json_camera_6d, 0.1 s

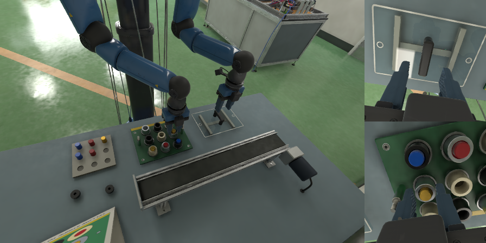R -36 34 700, -11 64 76, -91 23 -33, 32. L 184 -63 741, -11 63 77, -92 23 -33, 46. Base. Camera 614, 12 -64 -76
{"right": {"position": [-0.036, 0.034, 0.700], "rotation": [0.389, 0.732, -0.559, -0.914, 0.233, -0.332], "gripper": 0.032}, "left": {"position": [0.184, -0.063, 0.741], "rotation": [0.384, 0.740, -0.553, -0.917, 0.232, -0.326], "gripper": 0.046}, "base": [0.000, 0.000, 0.000]}

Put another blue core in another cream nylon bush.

{"right": {"position": [-0.039, 0.023, 0.684], "rotation": [0.389, 0.732, -0.559, -0.914, 0.233, -0.332], "gripper": 0.032}, "left": {"position": [0.184, -0.064, 0.741], "rotation": [0.384, 0.740, -0.553, -0.917, 0.232, -0.326], "gripper": 0.046}, "base": [0.000, 0.000, 0.000]}
